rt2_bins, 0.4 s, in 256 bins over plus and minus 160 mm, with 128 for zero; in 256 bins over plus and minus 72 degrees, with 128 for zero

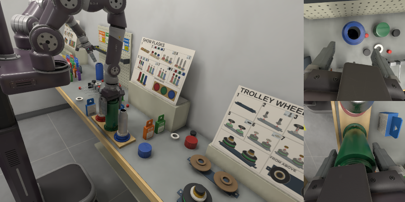R 292 -243 134, -1 1 -100, 98 18 -1, 84. L 547 500 196, 39 -11 -92, -27 -96 1, 88. Base. Camera -97 -918 598, 63 62 -46, 74 -67 10

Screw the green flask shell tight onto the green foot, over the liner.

0 128 128 128 128 128 210 27 128 128 128 128 128 128 17 128 128 128
